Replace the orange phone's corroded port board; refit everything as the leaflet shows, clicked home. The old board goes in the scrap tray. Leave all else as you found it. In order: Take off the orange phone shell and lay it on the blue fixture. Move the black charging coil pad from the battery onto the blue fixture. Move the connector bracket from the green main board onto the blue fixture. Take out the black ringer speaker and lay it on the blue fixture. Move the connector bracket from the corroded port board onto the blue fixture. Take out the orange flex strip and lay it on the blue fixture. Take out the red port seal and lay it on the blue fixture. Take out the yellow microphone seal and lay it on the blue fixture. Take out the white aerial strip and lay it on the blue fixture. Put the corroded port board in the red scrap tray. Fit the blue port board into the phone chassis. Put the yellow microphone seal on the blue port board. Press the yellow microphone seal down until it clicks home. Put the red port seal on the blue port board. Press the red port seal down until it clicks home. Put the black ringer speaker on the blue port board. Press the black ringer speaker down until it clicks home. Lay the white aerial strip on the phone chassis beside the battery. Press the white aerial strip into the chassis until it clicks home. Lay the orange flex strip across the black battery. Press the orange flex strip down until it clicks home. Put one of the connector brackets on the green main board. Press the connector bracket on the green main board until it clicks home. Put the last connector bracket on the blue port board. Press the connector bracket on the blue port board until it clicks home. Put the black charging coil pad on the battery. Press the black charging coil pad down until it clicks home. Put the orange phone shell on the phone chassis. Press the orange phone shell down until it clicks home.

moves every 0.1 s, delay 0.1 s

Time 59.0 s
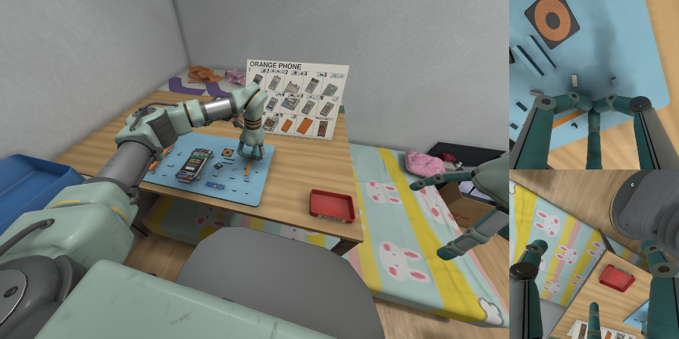C549 R594575285500600500403500525142t500418647i571541647m429541647e642534237 L499619371499600500524501597004t500507632i510495632m490494632e437563337

L500505499
hold
L499501499
hold
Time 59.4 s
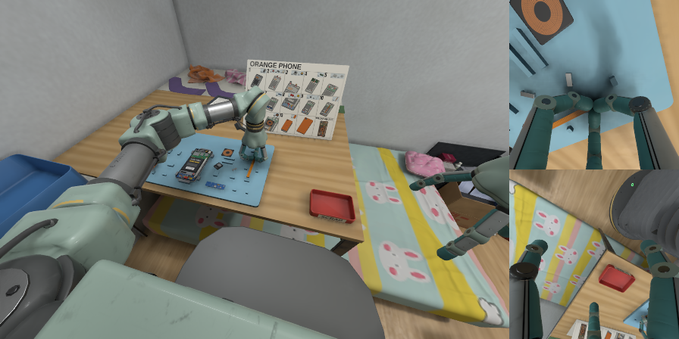C549 R594575285500600500403500525142t500418647i571541647m429541647e642535237 L500621371500600500524500597004t500507632i510495632m490495632e438564337

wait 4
L498499499
hold
hold
hold
Li499501499
Lt500499500i500501500m500501500
Lt500501500i501500500m499500500
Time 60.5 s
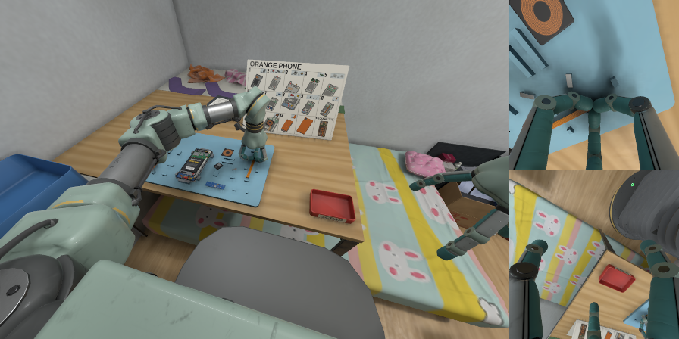C549 R594575285500600500403500525142t500418647i571541647m429541647e642535237 L499621371500600500524500597004t500507632i510495632m490495632e437564337

Lt500503500i502499500m498499500
Lt500504500i503498500m497498500
Lt500505500i504497500m496497500
Lt500506500i502498500
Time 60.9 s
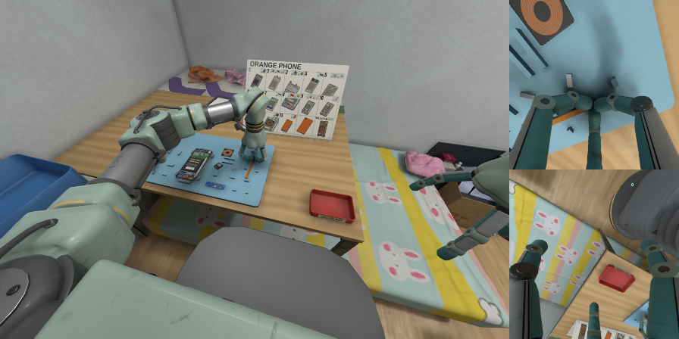C549 R594575285500600500403500525142t500418647i571541647m429541647e642535237 L499621371500600500524500597009t500510632i512494632m488494632e437564337

Lt500505500
Li500499500
hold
hold
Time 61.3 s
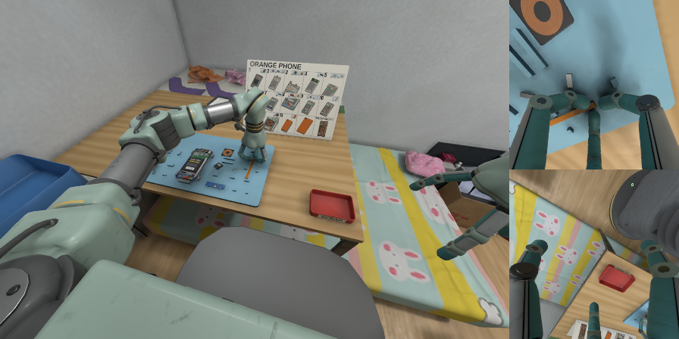C549 R594575285500600500403500525142t500418647i571541647m429541647e642535237 L499621371500600500524500597016t500516632i514492632m486492632e437564337

hold
L499496499t500501500i501499500
L498492499
L496487498
L490484496t500501501
L477484490
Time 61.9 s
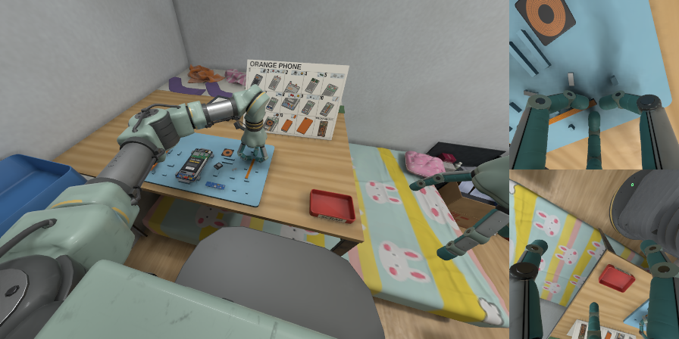C549 R594575285500600500403500525142t500418647i571541647m429541647e642535237 L498618371500600500524500597018t500517632i515491632m485492632e437562337

L462486483499500500500
L446488476
L435491471
L428493469
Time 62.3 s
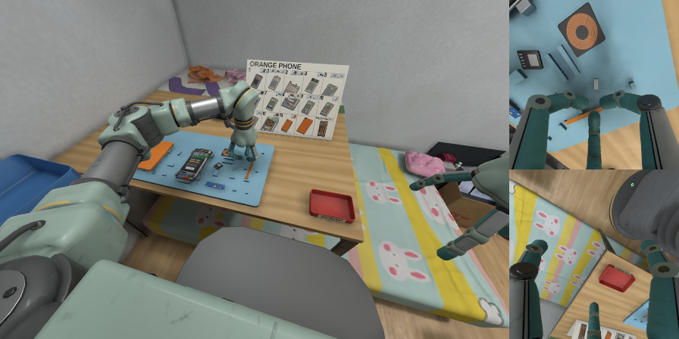C549 R594575285500600500403500525142t500418647i571541647m429541647e642535237 L483615364500600500524500597018t500517633i515491632m485492632e422560334

L425495467498500501500
L424496467
L424497466
L426498467498500500500
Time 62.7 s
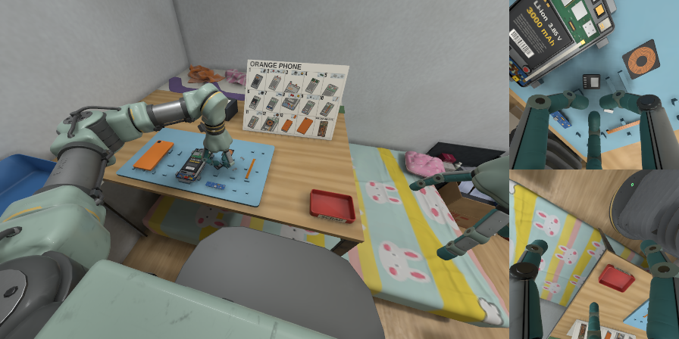C549 R594575285500600500403500525142t500418647i571541647m429541647e642535237 L464614356499600499524502597018t500517633i515491632m486492632e402559325

L429499468
L438500472
L449501477
L463502483499500501500
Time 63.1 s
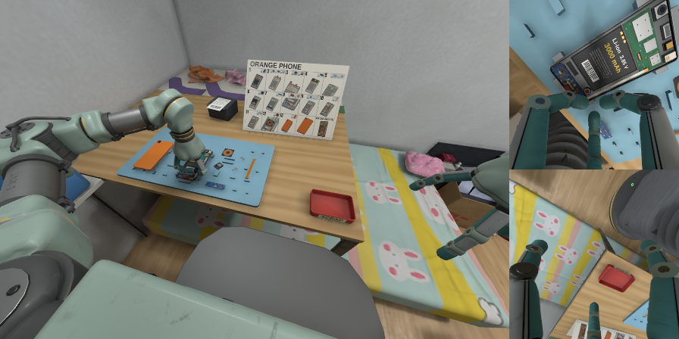C549 R594575285500600500403500525142t500418647i571541647m429541647e642535237 L443614346500600497524503597018t500517633i515491632m486492632e385558312

L475503488
L485502492
hold
hold
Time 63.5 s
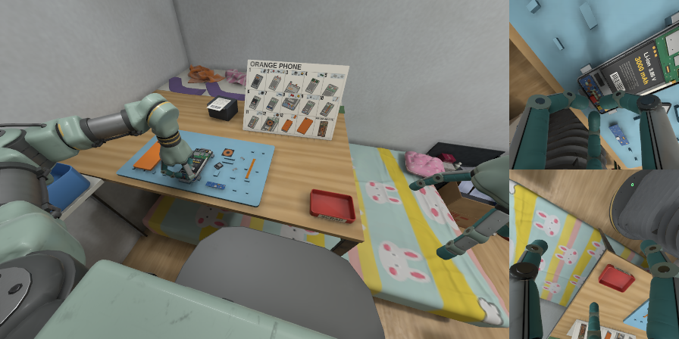C549 R595575285500600500403500525142t500418647i571541647m429541647e642535237 L438615344499600497524503597018t500517633i515491632m486492632e380558307

hold
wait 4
L501499500
hold
hold
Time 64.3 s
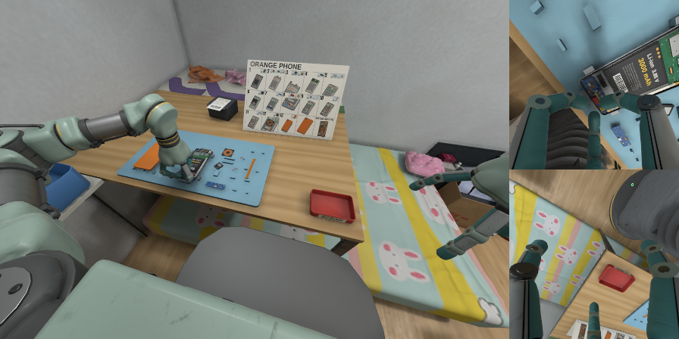C549 R594575285500600500403500525142t500418647i571541647m429541647e642535237 L438615344499600497524503597018t500517633i515491632m486492632e380558307

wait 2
L500502499
L500505499
L500507499
L500507499
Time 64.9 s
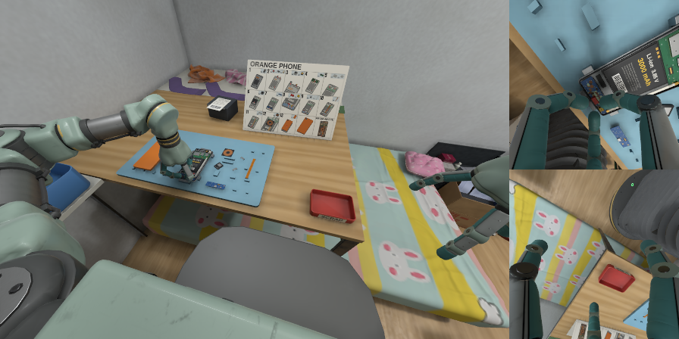C549 R594575285500600500403500525142t500418647i571541647m429541647e642535237 L438617344499600497524504597018t500517633i515491632m486492632e380558307

L500505499
L500503499
hold
hold
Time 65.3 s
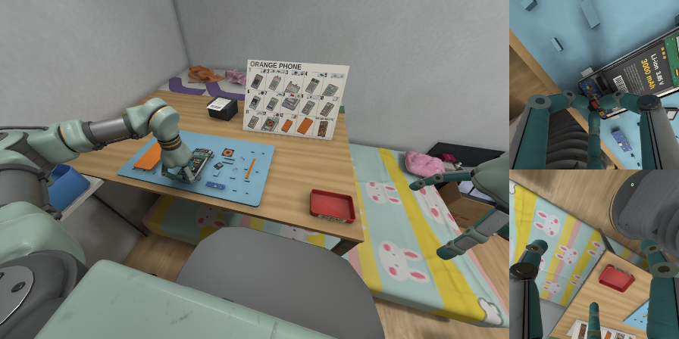C549 R594575285500600500403500525142t500418647i571541647m429541647e642535237 L438618344499600497524504597018t500517633i515491632m486492632e380559307

L500500499
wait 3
Lt500496500i497502500m503502500
Lt500495500i496502500m504502500
Lt500495499i496502500
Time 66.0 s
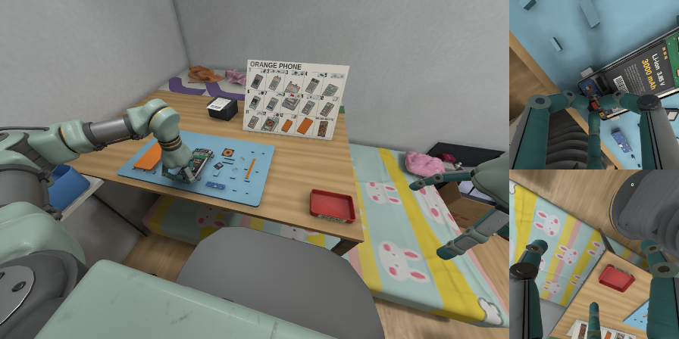C549 R594575285500600500403500525142t500418647i571541647m429541647e642535237 L438619344499600497524503597015t500515633i514492632m487493632e380559307

Lt500495500i496502500m504502500
Lt500496500i496503500m504502500
Lt500496500i496503500m504502500
Lt500500499i499501499m501501499
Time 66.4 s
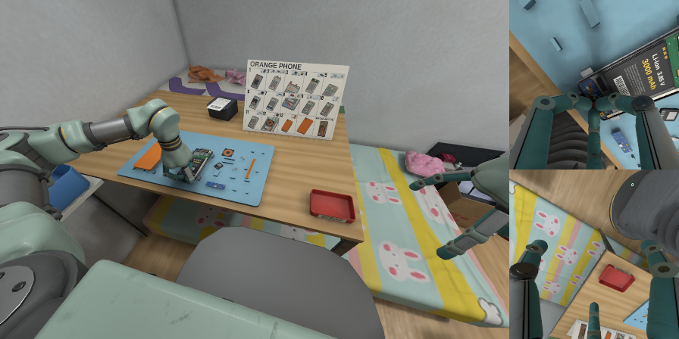C549 R594575285500600500403500525142t500418647i571541647m429541647e642535237 L438618344499600497524503597007t500510633i510494633m490494633e380559307

Lt500498497i496503496m504502496
hold
Li496502497m504502497
Lt500498499
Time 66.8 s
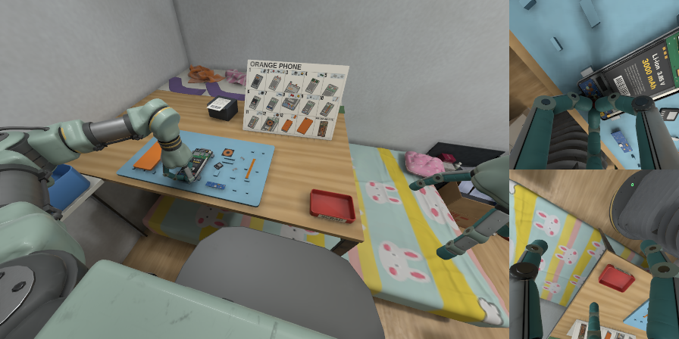C549 R594575285500600500403500525142t500418647i571541647m429541647e642535238 L438619344499600497524503597006t500510632i510494632m490494632e380559307

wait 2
L500498499
L500496499
L500493499
L499491499
L494489500
L487491501
L475493503
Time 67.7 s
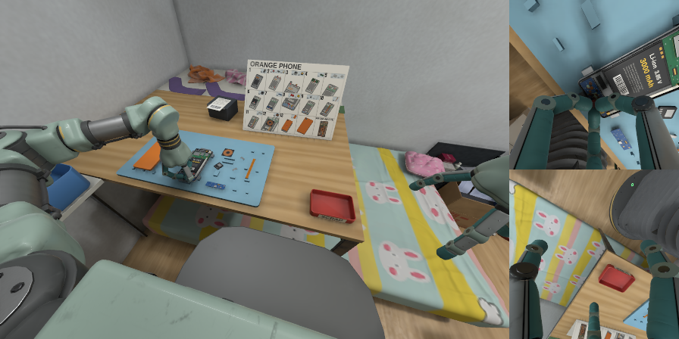C549 R595575285500600500403500525142t500418647i571541647m429541647e642535237 L437616344499600497524503597006t500511632i510494632m490494632e380558306

L465497504501500500500
L459502504
L459508504
L468512503501500500500
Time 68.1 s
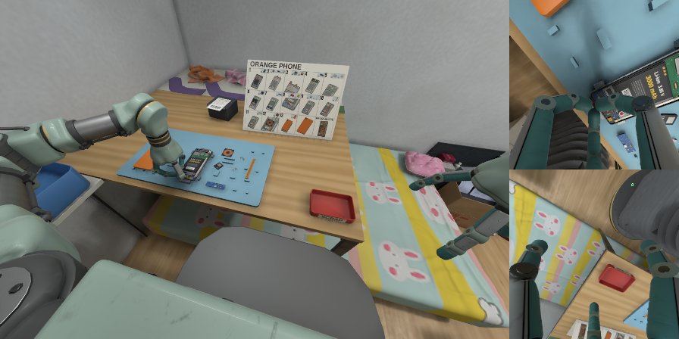C549 R594575285500600500403500525142t500418647i571541647m429541647e642535237 L427616346499600498524503597006t500511632i510494632m490494632e375557300

L478513502
L488512501
L495510500
L498507499
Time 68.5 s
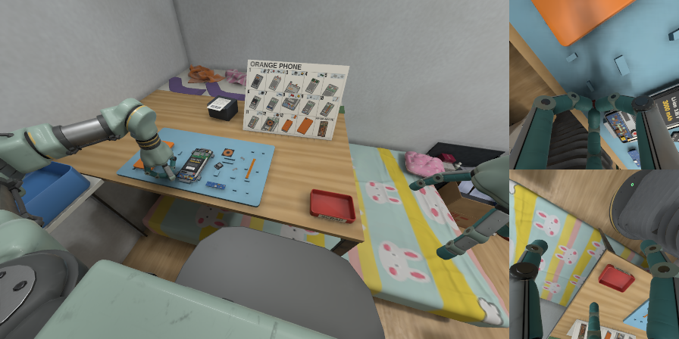C549 R595575285500600500403500525142t500418647i571541647m429541647e643535237 L421620347499600498524502597006t500511632i510494632m490494632e373557297

L500505499
hold
hold
hold
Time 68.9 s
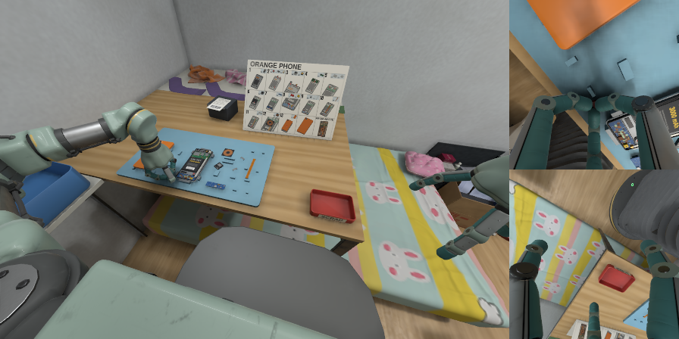C549 R595575285500600500403500525142t500418647i571541647m429541647e642535237 L421622347499600498524502597006t500510632i510494632m490494632e373558297

Lt500499499m503502498
Lt500499500i499501499m501501499
Lt500501500i501500500m499500500
Lt500502500i502499500m498499500
Lt500504500i503498500m497498500
L500500499t500505500i504497500m496497500
Li503498500m496498501
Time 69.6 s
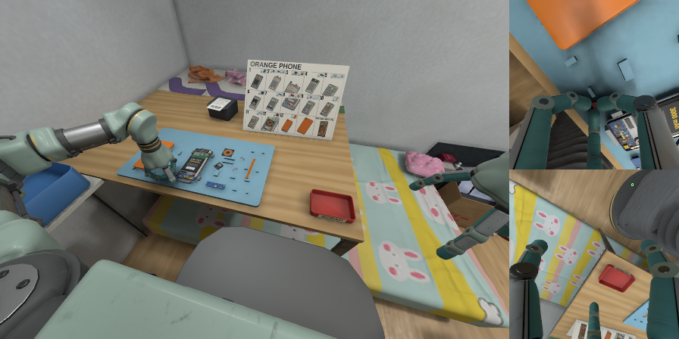C549 R594575285500600500403500525142t500418647i571541647m429541647e642535238 L421622347499600498524502597013t500514632i513492632m488493632e373558297

hold
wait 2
L500495499
L501490499
L504484499
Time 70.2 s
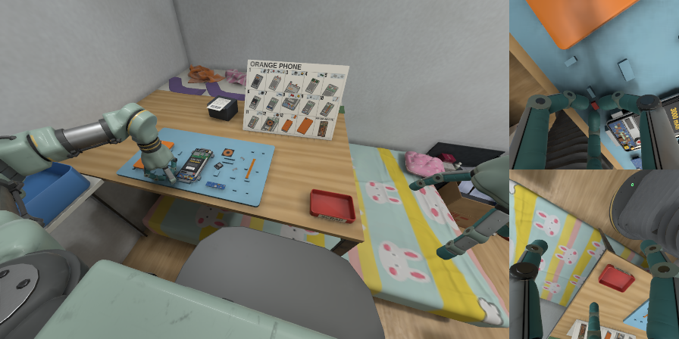C549 R594575285500600500403500525142t500418647i571541647m429541647e642535237 L421622347499600498524502597017t500516632i514491632m486492632e373558297

L511479498t500501501
L528479495498500500500
L545481493497500500500
L554487491496500501500
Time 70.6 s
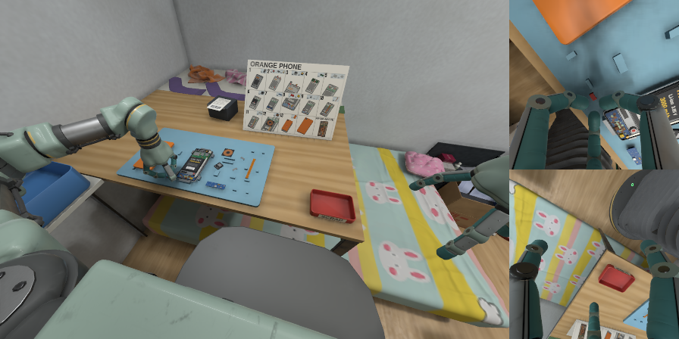C549 R594575285500600500403500525142t500418647i571541647m429541647e642535237 L425617346499600497524503597017t500517633i515491632m486492632e375557301

L553493492
L543498493497500501500
L531502494
L518502496
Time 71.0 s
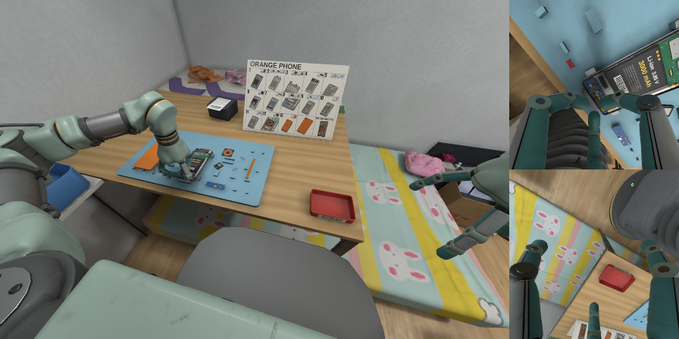C549 R595575285500600500403500525142t500418647i571541647m429541647e642535237 L440615344498600494524506597017t500517633i514491632m486492632e383558310

L509502497
hold
hold
hold
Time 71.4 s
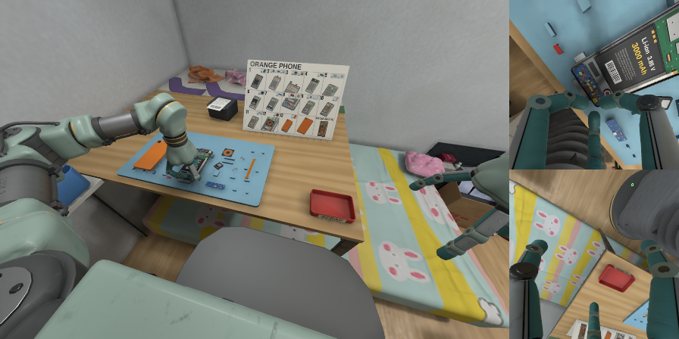C549 R594575285500600500403500525142t500418647i571541647m429541647e642535237 L443615343498600493524507597017t500517633i514491632m486492632e384559311

hold
L499502499t500499500i499501500m501500500
L499506499t500497498i496502498m504502498
L499507499t500499500i499501500m501500500
L499507500t500497498i497502498m503502498
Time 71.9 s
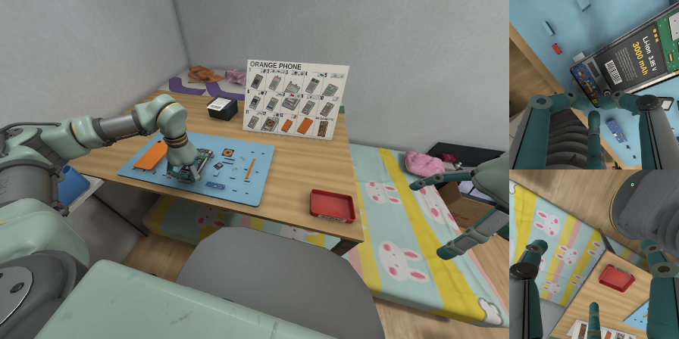C549 R594575285500600500403500525142t500418647i571541647m429541647e642535237 L443617343498600493524507597013t500515632i512493631m488493631e384559311

L500505500t500500501i500500501m500500501
Lt500498499i497502499m503502499
L500502499t500501501i502499501m499499501
Li501500501m499499501
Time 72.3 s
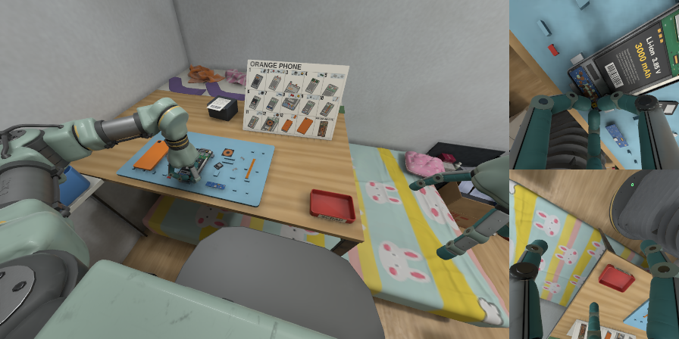C549 R594575285500600500403500525142t500418647i571541647m429541647e642535237 L443618344498600493524507597010t500514632i511494631m489494631e384560311

Lt500501501
hold
hold
Lt500496501i496502500m504502500
hold
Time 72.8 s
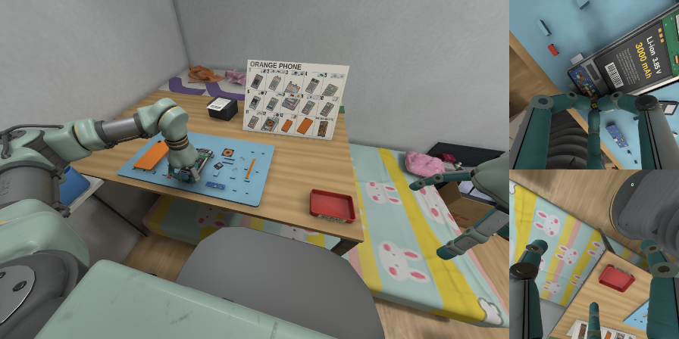C549 R594575285500600500403500525142t500418647i571541647m429541647e642535237 L443619344498600493524507597012t500514632i513493632m488493632e384560311

Lt500496501i496502500m504503500
Lt500496500i496502500m504503500
Lt500495500i496502500m500500501
Lt500499499i499500499m501501499
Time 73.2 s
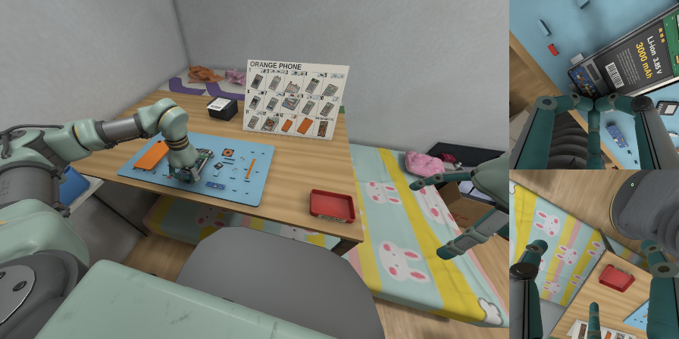C549 R594575285500600500403500525142t500418647i571541647m429541647e642535237 L443618344498600493524507597004t500509633i509495633m491495633e384560311

Lt500498497i496502496m504503496
Lt500498497i495503496m505503496
hold
Li495503496
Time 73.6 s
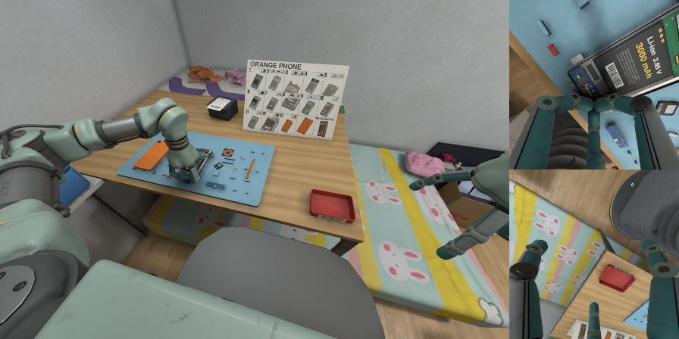C549 R594575285500600500403500525142t500418647i571541647m429541647e642535237 L443619343498600493524507597004t500509632i509495632m491495632e384560311

Lt500497498i494503496m506503496
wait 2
L500498499
L500496499
L501493499
L503490499
L510489500
L521491501
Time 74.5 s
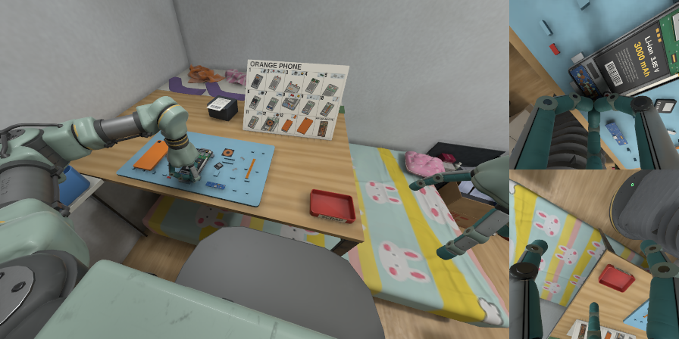C549 R594575285500600500403500525142t500418647i571541647m429541647e642535237 L445616343498600493524507597004t500509632i509495633m491495632e384559311

L538494504501500500500
L554497506502500500500
L563501506503500499500
L564505506
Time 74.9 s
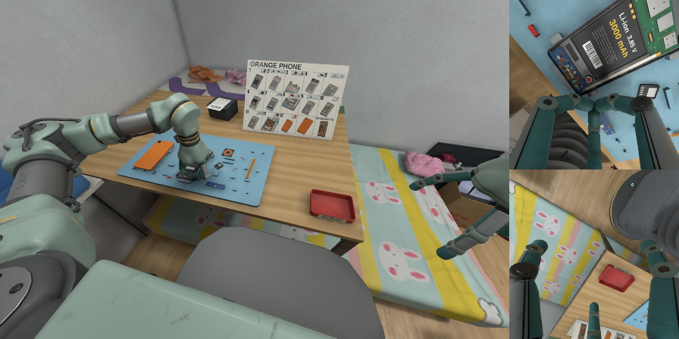C549 R595575285500600500403500525142t500418647i571541647m429541647e642535237 L457616345498600495524506597004t500509632i509495633m491495632e394561320

L552509504502500499500
L538512502
L522513501
L510512500
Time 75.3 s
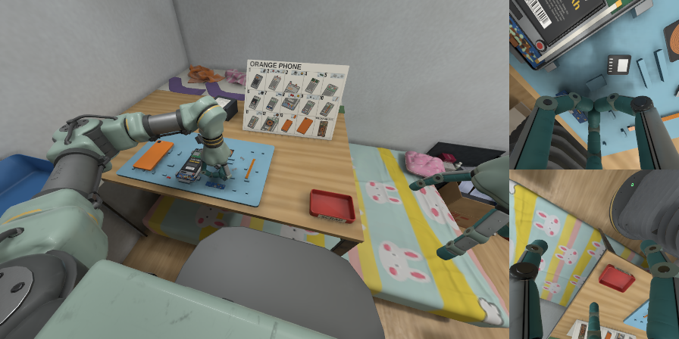C549 R594575285500600500403500525142t500418647i571541647m429541647e642535237 L470619346498600496524504597004t500509632i509495633m491495632e405564326

L504509500
L500506499
L500503499
hold
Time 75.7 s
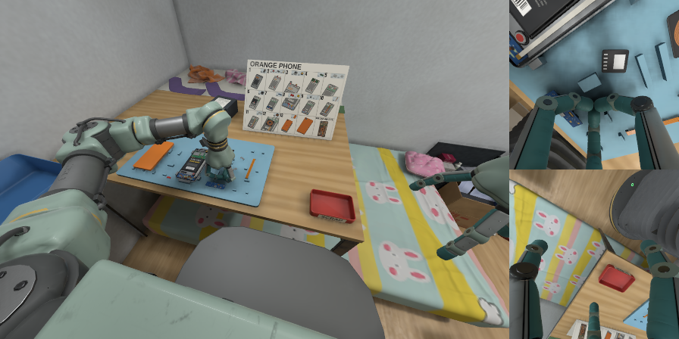C549 R594575285500600500403500525142t500418647i571541647m429541647e642535237 L472622347499600496524504597004t500509632i509495632m491495632e406565327

hold
Lt500498499i495502497m505502497
Lt500499500i498501499m502501499
Lt500501500i501500500m499500500
Lt500502500i502499500m498499500
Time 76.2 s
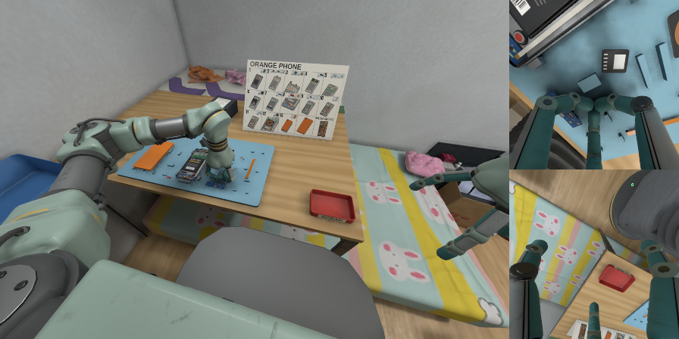C549 R594575285500600500403500525142t500418647i571541647m429541647e642535237 L472622347499600496524504597004t500509632i509495633m491495632e406566327

Lt500504500i503498500m496498500
Lt500504500i503498500
Lt500503500
hold
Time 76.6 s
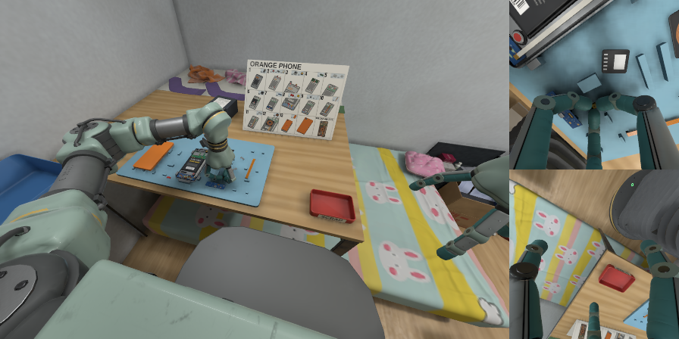C549 R594575285500600500403500525142t500418647i571541647m429541647e642535237 L472622347499600496524504597011t500513632i512494632m488493632e406566326

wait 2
L499496499m501500500
L499492499
L497485499501503500500
L492481499501508499500
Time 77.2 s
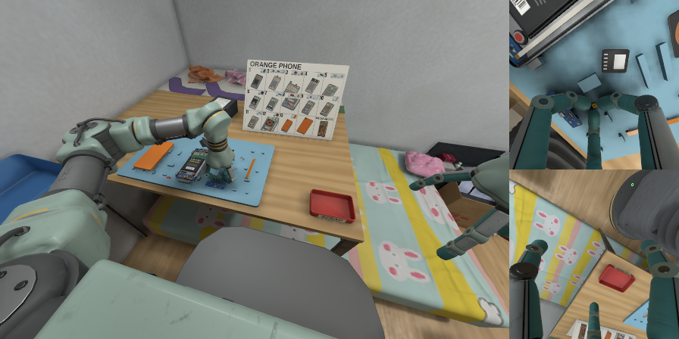C549 R594575285500600500403500525142t500418647i571541647m429541647e642535237 L471621347499600496524504597012t500514632i512493632m488493632e405565327

L480480498501521499500t500499500
L465482497501536498500
L452486496501550497500
L444491495501559496500
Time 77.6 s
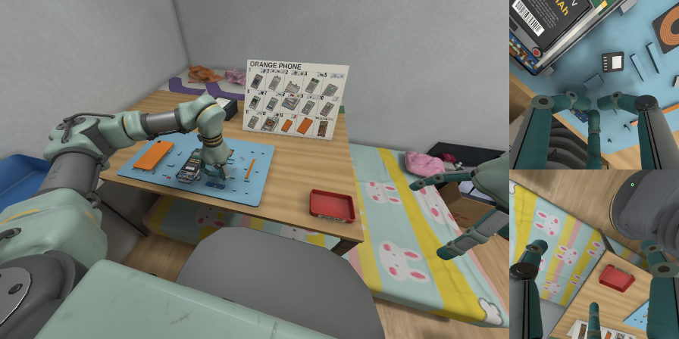C549 R594575285500600500403500525142t500418647i571541647m429541647e642535237 L466616346499600498545502589011t500513632i512493632m488493632e398559323

L446495495501556496500
L454499495502549497500
L466502496502537498500
L476503497501526499500
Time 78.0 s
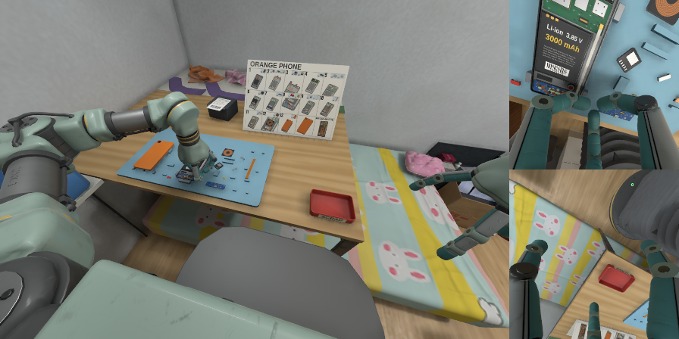C549 R594575285500600500403500525142t500418647i571541647m429541647e642535237 L449614345502600499588498548011t500513632i512493632m488493632e386555313

L486503498501516500500
L492501498500508500500
L497500499
hold
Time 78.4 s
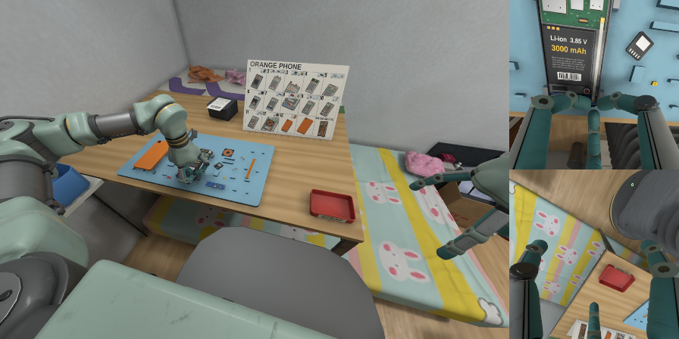C549 R594575285500600500403500525142t500418647i571541647m429541647e642535237 L446615345502600499593498536011t500513632i512493632m488493632e383555311

hold
hold
L500502499
L500505499
L500507499
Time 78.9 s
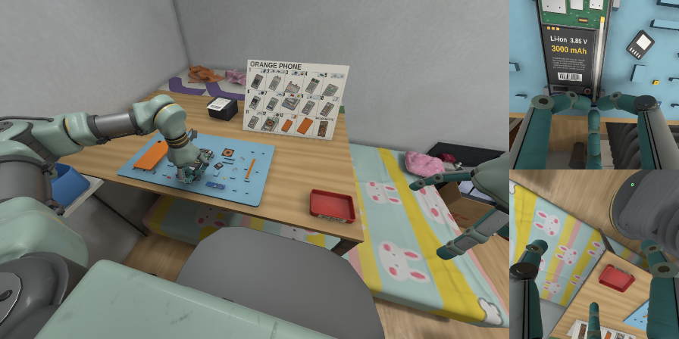C549 R594575285500600500403500525142t500418647i571541647m429541647e642535237 L446616345502600499593498536011t500513632i512493632m488493632e383555311

L500507499
L500505499
L500503499
hold
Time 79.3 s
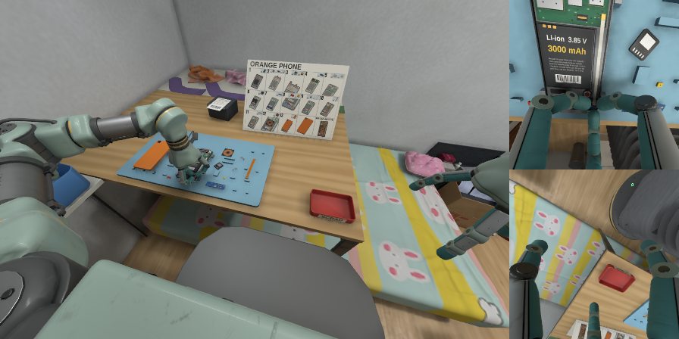C549 R594575285500600500403500525142t500418647i571541647m429541647e642535237 L446618345502600499593498536011t500513632i512493632m488493632e383556311

hold
hold
Lt500496500i497502500m503502500
Li496502500m504503500
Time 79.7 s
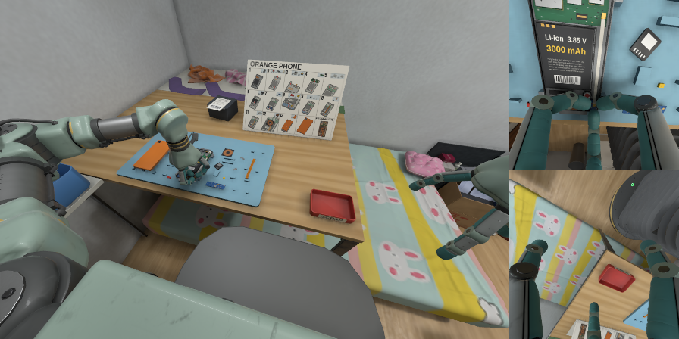C549 R594575285500600500403500525142t500418647i571541647m429541647e642535237 L446618345502600499593498536011t500513632i512493632m488493632e383556311

Lt500496500
Lt500501500i496502500m504503500
Lt500501500i500500501m504502500
Lm504502500
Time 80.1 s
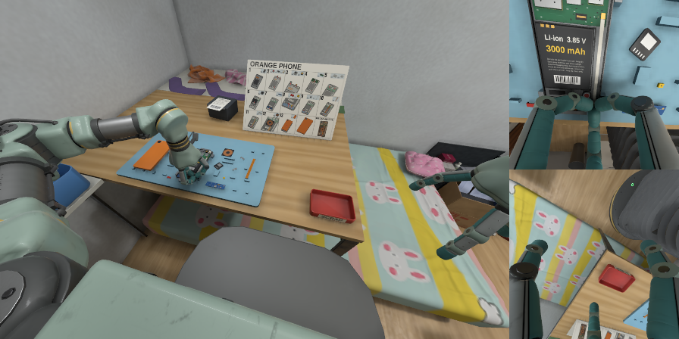C549 R594575285500600500403500525142t500418647i571541647m429541647e642535237 L446618345502600499593498536003t500511632i509495633m493496633e383556311

Lt500498499i498502498m502501498
Lt500496498i496503496m503502496
hold
Lt500497499i497502498m502501498
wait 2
L500498500
L500496500
L499494500
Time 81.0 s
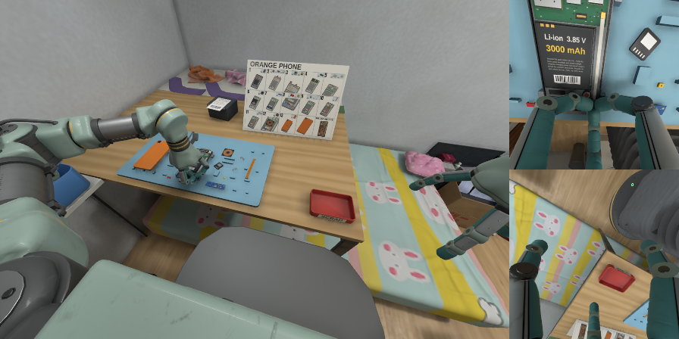C549 R594575285500600500403500525142t500418647i571541647m429541647e642535237 L446618345502600499593498536002t500510633i509494633m494496632e383556311

L499491501
L496491507500497500500i496503497
L493491515500494500500
L487493530500489500500i497503497
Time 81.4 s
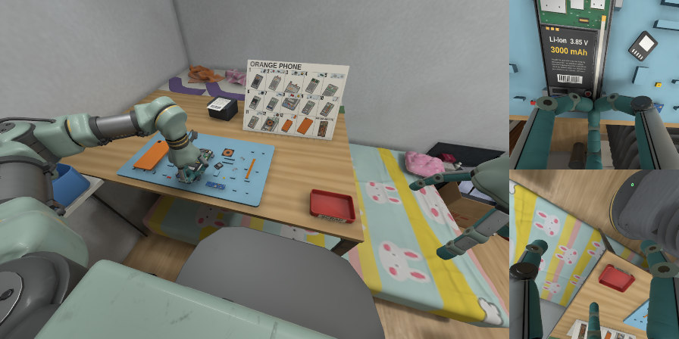C549 R594575285500600500403500525142t500418647i571541647m429541647e642535237 L445616347502600499593498537002t500510633i508494633m494497632e383555311

L482495543500484501500
L476496558500479501500
L471498568500475501500
L468500574501473501500
